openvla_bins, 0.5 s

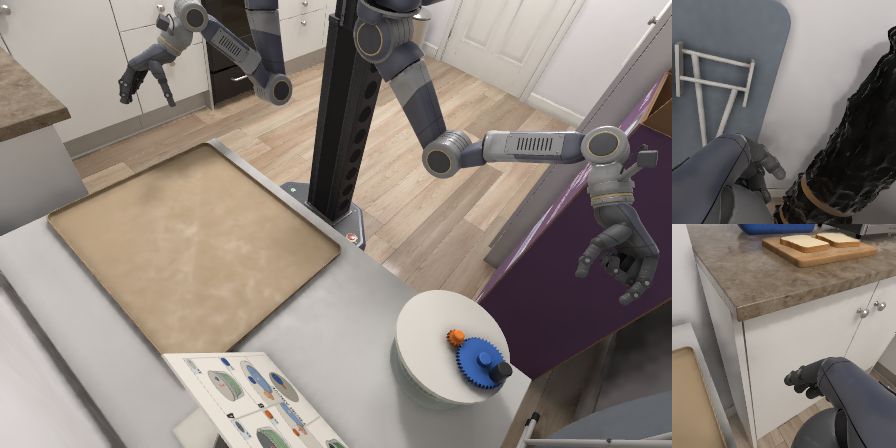R -477 -314 933, -7 94 32, -100 -6 -5, 96, tips 15 -12 123, 21 106 124, 4 106 125, -13 107 122, -28 104 102. L 447 99 609, -57 82 -1, -81 -56 18, 40, tips 15 -9 124, 15 -84 125, 6 -43 74, -10 -40 66, -21 -39 59. Base. Camera 726, 14 -64 -75

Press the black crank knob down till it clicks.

done
